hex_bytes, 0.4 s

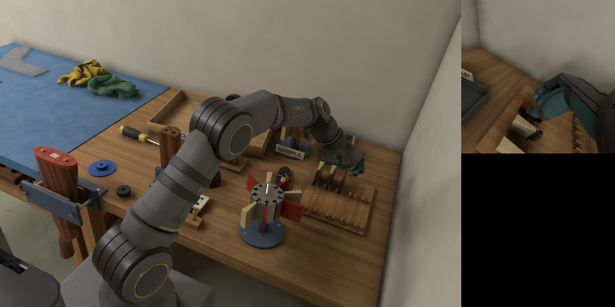R 343 564 747, 15 94 31, 90 0 -44, 14, tips 13 26 104, 17 52 105, 4 52 105. Base. Camera 636, 3 58 81, 100 -6 0

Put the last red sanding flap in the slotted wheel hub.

7B480C8D381A7EA7ECF6280281C8008007C28018007B7802800800800
